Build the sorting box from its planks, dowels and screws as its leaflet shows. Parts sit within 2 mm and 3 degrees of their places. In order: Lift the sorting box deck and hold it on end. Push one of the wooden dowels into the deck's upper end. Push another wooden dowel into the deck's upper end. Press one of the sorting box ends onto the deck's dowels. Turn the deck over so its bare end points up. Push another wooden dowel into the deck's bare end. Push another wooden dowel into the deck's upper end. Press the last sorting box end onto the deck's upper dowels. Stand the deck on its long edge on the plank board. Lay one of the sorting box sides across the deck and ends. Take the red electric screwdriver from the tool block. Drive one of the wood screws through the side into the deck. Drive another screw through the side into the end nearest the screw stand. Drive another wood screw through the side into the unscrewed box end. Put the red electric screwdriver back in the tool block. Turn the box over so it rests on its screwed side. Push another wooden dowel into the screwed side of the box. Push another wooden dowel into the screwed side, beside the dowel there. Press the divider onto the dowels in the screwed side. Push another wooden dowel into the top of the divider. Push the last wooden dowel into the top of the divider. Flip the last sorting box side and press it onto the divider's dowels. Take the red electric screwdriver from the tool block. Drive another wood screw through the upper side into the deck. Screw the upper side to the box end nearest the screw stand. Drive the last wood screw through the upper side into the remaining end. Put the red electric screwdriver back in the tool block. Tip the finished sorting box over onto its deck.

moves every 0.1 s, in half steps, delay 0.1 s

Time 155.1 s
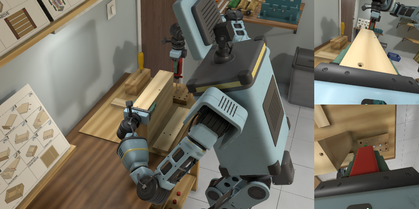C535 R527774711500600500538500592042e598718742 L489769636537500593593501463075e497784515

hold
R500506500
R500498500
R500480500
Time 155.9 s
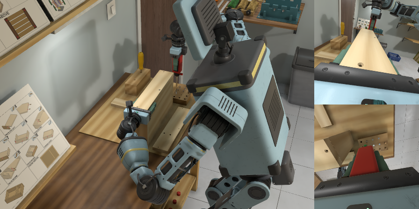C535 R527767711500600500538500592042e598716742 L489769636537500593593501463075e497784515

R498402493e488468495
R497392492e483462492
R497390489e477458490
R497388489e477452487
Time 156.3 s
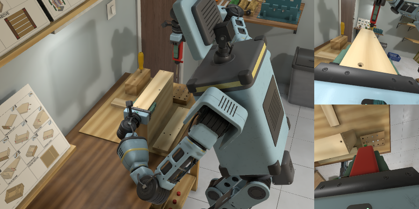C535 R527750710500600500538500592042e596709740 L489769636537500593593501463075e497784515

R495392487e474450484
R487402485e468450481
R475418480
R458442472
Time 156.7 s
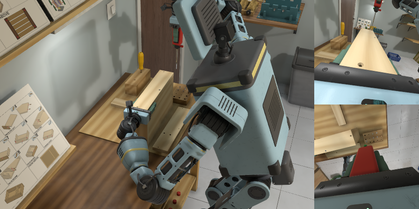C535 R525724707500600500538500592042e590698737 L489769636537500593593501463075e497784515

R442464465
R433490463
R433510463500502500500
R454522473e463492484
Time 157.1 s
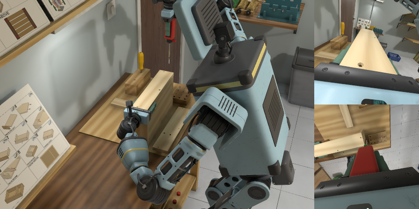C535 R514716700500600500538500592042e578691732 L489769636537500593593501463075e497784515

R478520488500500500500e484498494
R494512497e497502500
hold
hold
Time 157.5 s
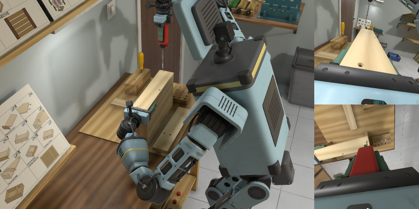C535 R507720696501600500539500592042e572690729 L489769636537500593593500463075e497784514

hold
R504502498
R507508498
R508516497
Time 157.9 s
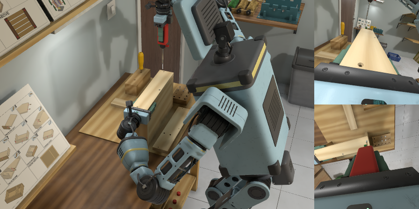C535 R508721696500600500539500592042e573691730 L489769636537500593593500463075e497784515

R506520497
R503524497
R501528499
R500530500
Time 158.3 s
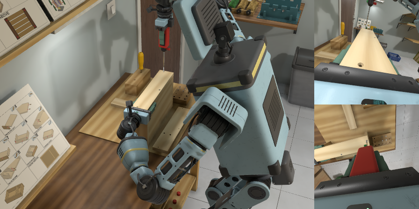C535 R509725695500600500539500592042e574693731 L489769636537500593593500463075e497784515

R499528501
R500520500
R500524500
R499526501
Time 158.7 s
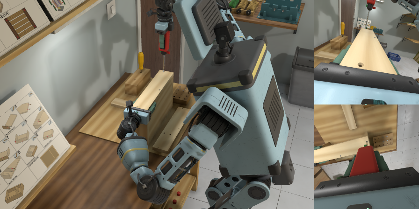C535 R509729695500600500539500592042e574695732 L489769636537500593593500463075e497784515

hold
hold
R499528501
hold
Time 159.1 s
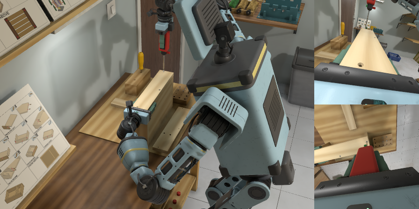C535 R509729695500600501538499592042e574695732 L489769636537500593593501463075e497784515

hold
R499528501
hold
R499528501
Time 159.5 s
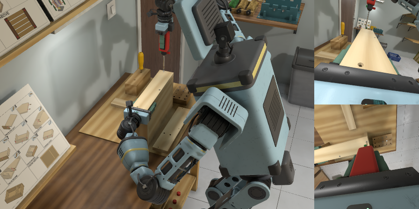C535 R509730695500600501538499592042e574695732 L489769636537500593593500463075e497784515

R497528500
R497528500
R497528500e504506504
R499528501e504506504
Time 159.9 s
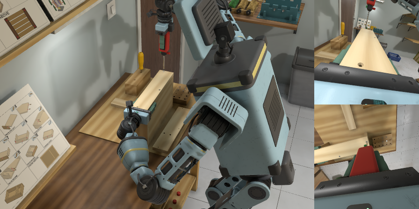C535 R509730695500600501538499592042e574695732 L489769636537500593593500463075e497784515

R499528501e506508505
R499528501
R497530500
hold
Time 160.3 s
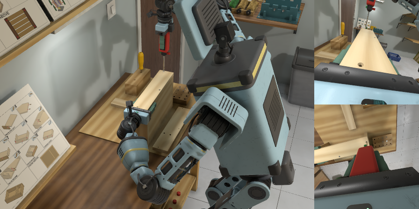C535 R509730695500600501538499592042e574694732 L489769636537500593593501463075e497784515

hold
R499530501
hold
R499530501
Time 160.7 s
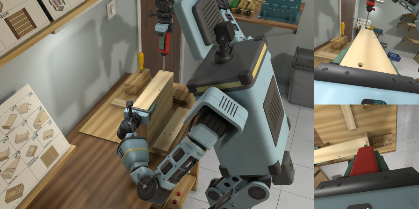C535 R509731695500600501538499593042e574695732 L489769636537500593593501463075e497784515

hold
R499530501
R499530501
hold
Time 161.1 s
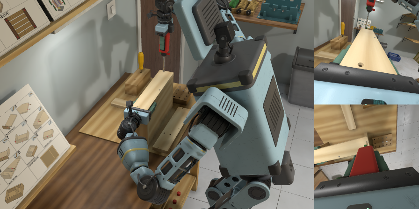C535 R509731695500600501538499593042e574695732 L489769636537500593593501463075e497784515

R497530500
R499530501
R499530501
R499530501
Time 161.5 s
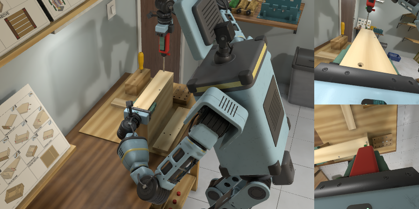C535 R509731695500600501538499593042e574695732 L489769636537500593593501463075e497784515

R497532500
hold
hold
R499532501
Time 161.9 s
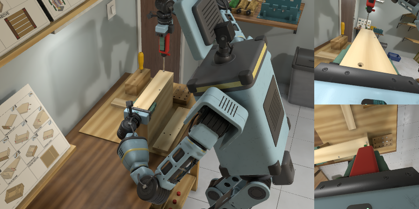C535 R509732695500600501538499593042e574695732 L489769636537500593593501463075e497784515

hold
R499532501
hold
R499532501
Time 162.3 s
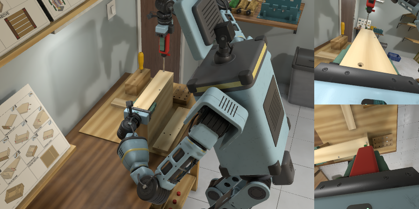C535 R509732695500600501537499593042e574695733 L489769635536500593593501464075e497784515

R499532501
R499532501
hold
R499532501
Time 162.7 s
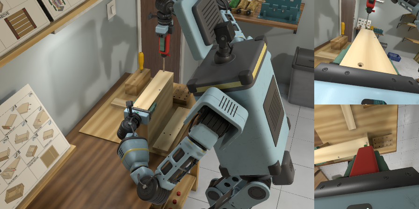C535 R509733695500600501537499593042e574695733 L489769635536500593593501464075e497784515

R499532501
hold
hold
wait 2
R499518501
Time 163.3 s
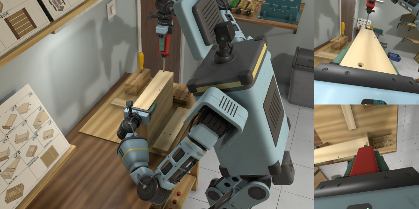C535 R509733695500600501537499593042e574696733 L489769635536500593593501464075e497784515

R499504501
R497478503
R499454504
R510446512
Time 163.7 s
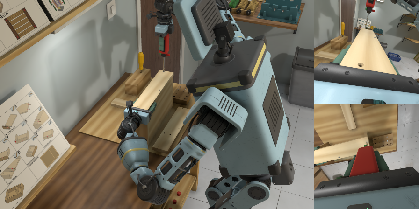C535 R509731695501600500539500592042e574695732 L489769635536500593593501464075e497784514

R526460524
R549480535e549504515
R567500540e566518523
R567522540e567530524
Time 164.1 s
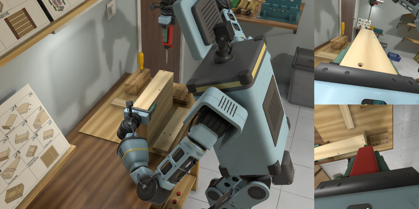C535 R515723700500600500539500592042e580694733 L489769636537500593593501463075e497784514

R557540536e563540523
R545558531e556542519
R535574527
R529586524
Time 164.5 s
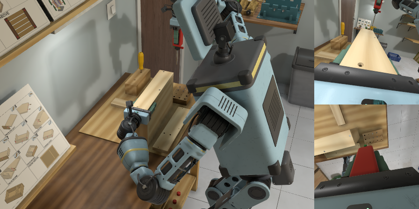C535 R527731708500600500539500592042e593702738 L489769636537500593593501463075e497785514

R525592523
R523594522
R522590520
R519584518
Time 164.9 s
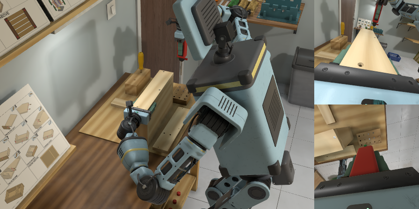C535 R533750713500600500539500592042e603713741 L489769636537500593593501463075e497785514

R513574512
R507554507
R503532503
R500514500
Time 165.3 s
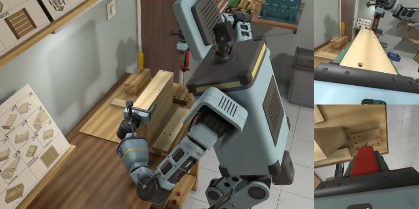C535 R536766716500600500539500592042e609720741 L489769636537500593593501463075e497785514

hold
hold
hold
R500506497
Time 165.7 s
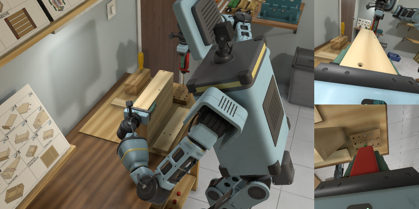C535 R536768716500600500539500592042e609720741 L489769636537500593593500463075e497785514

R501514496
R503520494
R503522494
R501520499e501500501
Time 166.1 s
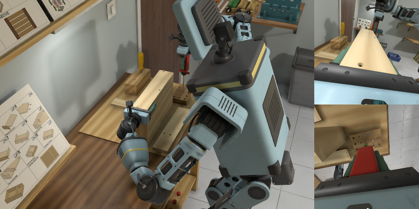C535 R536771715500600500539500592042e609721741 L489769636537500593593501463075e497784514

R500516500e503496503
R500510500
hold
R500504500
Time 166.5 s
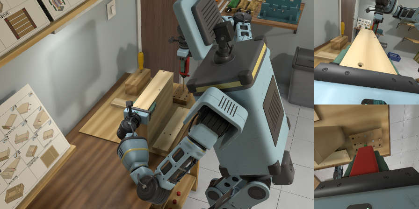C535 R537774715500600500539500592042e609721741 L489769636537500593593501463075e497784515

R500498500
R500480500
R500462500
R500448500
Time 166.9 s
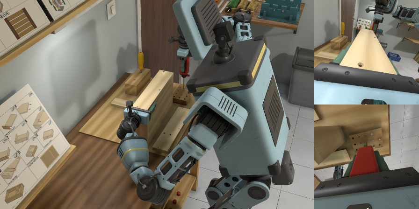C535 R537773715500600500539500592042e609720741 L489769636537500593593501463075e497784514

R499436499
R496420496
R493406493
R490398488e473458497
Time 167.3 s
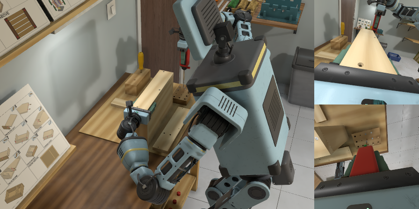C535 R536759715500600500539500592042e608717741 L489769636537500593593501463075e497784514

R488394486e472452495
R487390485e466450493
R485394484e463450490
R484400479e463448487
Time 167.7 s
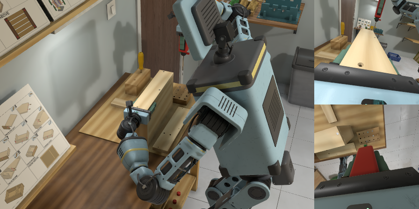C535 R534737712500600500539500592042e601708740 L489769636537500593593501463075e497785514

R481410471e458448483
R471430457e453450481
R462452443e447454478
R453474427e442456474
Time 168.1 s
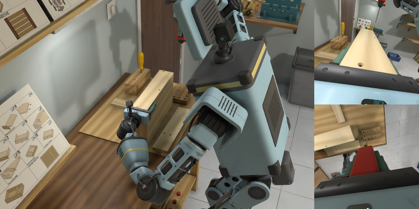C535 R529718705501600500539500592042e592696736 L489769636537500593593501463075e497785515

R447490416499500501500e435460470
R444498410e432462464
R443500409e429464459
R443502406e426466453
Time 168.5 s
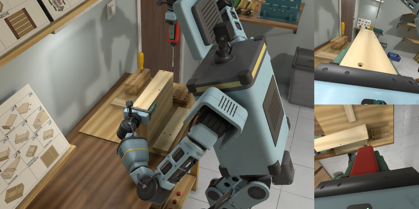C535 R519714688500600500539500592042e578687730 L489769636537500593593501463075e497784515

R443500406e426470448
R443502409e427474443
R443502409e430478438
R443500409e432478432
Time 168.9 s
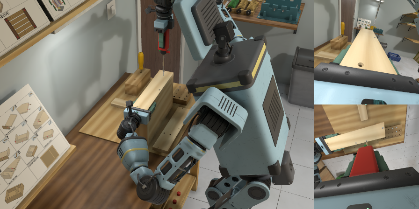C535 R507715667501600500539500592042e561681718 L489769636537500593593501463075e497784515

R444502407e434482428
R443500406e436486422
R441502407e439492416
R441502407e443496412
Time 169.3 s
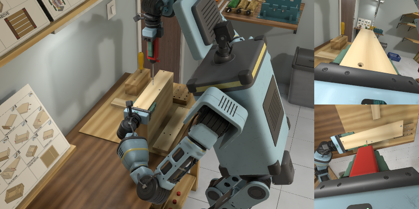C535 R495715647500600500539500592042e547676702 L489769636537500593593501463075e497784515

R444502410500498503500e447500410
R449506417e456506415
R456512429e465510426
R470516456
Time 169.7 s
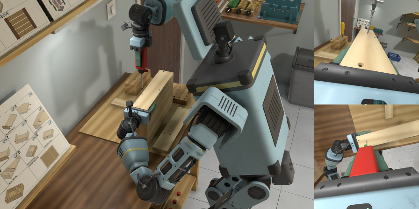C535 R483717627500600500538500593042e535677683 L489769636537500593593501463075e497784515

R485516481
R494512497
hold
hold
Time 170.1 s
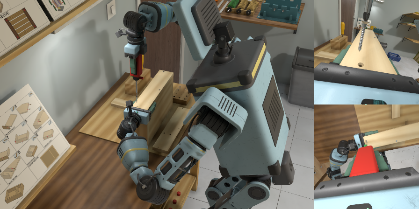C535 R479720621499600500538500593042e532679676 L489769636537500593593500463075e497784514

hold
R501502496
R504508493
R504514490
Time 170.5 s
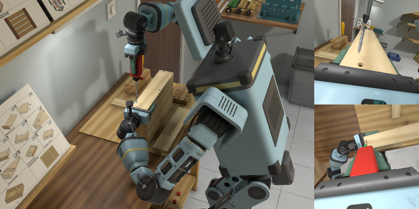C535 R479721620499600500538501592042e532679676 L489769636537500593593501463075e497784514

R504518493
R501524496
R500528500
R499530501
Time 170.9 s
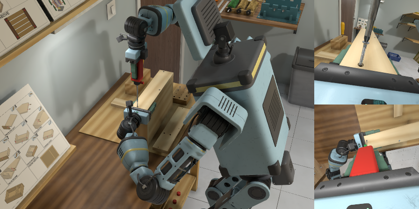C535 R480726619499600500538500592042e531680677 L489769636537500593593501463075e497784514

R497530500
R500524500
R500522500
R499524499
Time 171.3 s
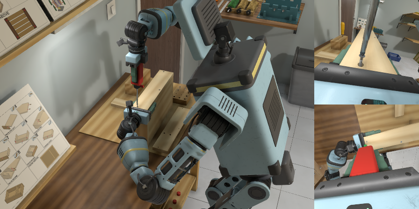C535 R480729619498600500538501592042e530682678 L489769636537500593593501463075e497784515

hold
R499526501
hold
R499526501
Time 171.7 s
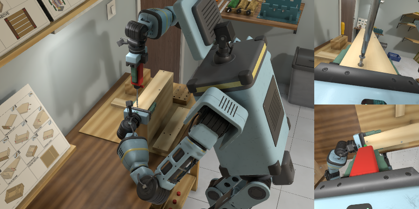C535 R480729619498600499538501593042e530682679 L489769636537500593593501463075e497784515

R497528500
hold
hold
R499528501
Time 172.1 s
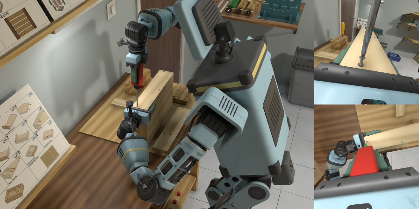C535 R480730619499600499538501593042e530682679 L489769636537500593593501463075e497785515

hold
R497528500
R497528500
hold
